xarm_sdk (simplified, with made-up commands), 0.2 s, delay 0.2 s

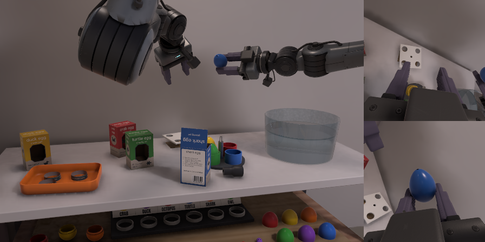R 515 41 279, 67 74 -8, 50 -37 78, 39. L 461 203 255, 68 -23 -69, 11 -91 41, 52. Base. Camera -522 402 371, 95 -21 -25, -21 -98 0
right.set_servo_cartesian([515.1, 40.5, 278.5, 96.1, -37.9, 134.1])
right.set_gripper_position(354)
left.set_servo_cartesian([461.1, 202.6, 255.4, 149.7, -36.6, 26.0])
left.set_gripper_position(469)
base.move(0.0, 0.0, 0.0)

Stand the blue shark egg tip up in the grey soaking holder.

right.set_servo_cartesian([515.0, 40.4, 278.7, 96.1, -37.9, 134.1])
right.set_gripper_position(264)
left.set_servo_cartesian([467.9, 138.5, 293.5, 156.4, -48.5, -3.7])
base.move(0.0, 0.1, 0.0)
